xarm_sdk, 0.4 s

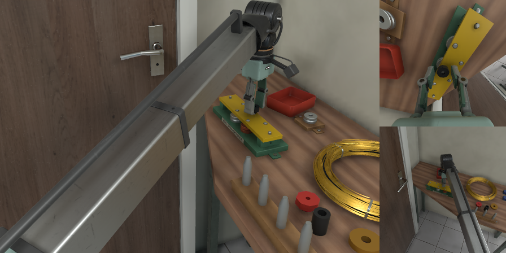R 835 579 69, 0 0 -100, -89 -46 0, 38. Base. Camera 355 -196 519, 31 81 -50, 93 -36 0
arm.set_servo_cartesian([834.9, 578.7, 69.3, -179.8, 0.0, -62.6])
arm.set_gripper_position(339)
base.move(0.0, 0.0, 0.0)

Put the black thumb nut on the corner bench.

arm.set_servo_cartesian([835.0, 578.7, 68.7, -179.8, 0.0, -123.2])
